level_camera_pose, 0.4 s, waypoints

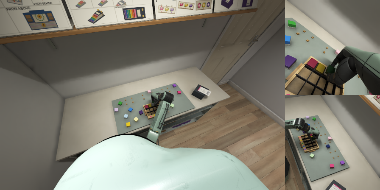R 109 746 487, 0 100 0, -32 0 95, 14, tips 20 34 149, 21 80 150, 8 53 77, -13 51 67. Base. Camera 826, 0 79 61, 100 0 0
R527687372500600500468500595014t500500500i500500500m500500500r500500500 B500500500

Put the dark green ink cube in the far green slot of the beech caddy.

R527689372501600500468500595000t501512497i501488497m500499501
